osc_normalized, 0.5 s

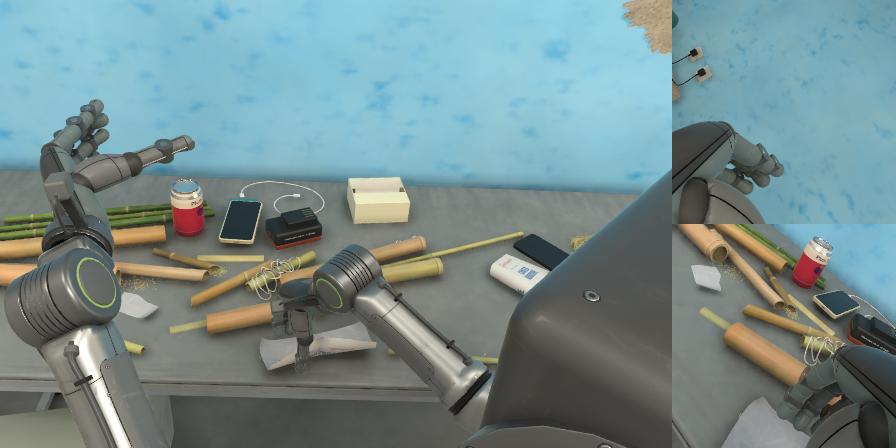R 637 -190 855, 1 11 -99, 92 -38 -3, 70, tips 18 12 148, 25 100 149, 5 100 149, -15 100 145, -33 103 130. L 703 3 1291, 24 -96 15, -97 -24 0, 114, tips 18 13 147, 25 -124 148, 5 -124 149, -15 -125 145, -33 -123 122. Camera 75 338 1641, 55 -61 -57, -71 -70 5

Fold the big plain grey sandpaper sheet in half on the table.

[0.050, -0.006, -0.146, 0.093, 0.164, -0.047, -0.12, 0.001, 0.008, -0.001, 0.000, -0.009, 0.000, 0.000, -0.004, 0.000, 0.000, -0.005, 0.000, 0.000, -0.003, 0.000, 0.000, 0.000, 0.000, 0.000, 0.000, 0.000, -1.00, 0.000, 0.000, 0.000, 0.000, 0.000, 0.000, 0.000, 0.000, 0.000, 0.000, 0.000, 0.000, 0.000, 0.000, 0.000]
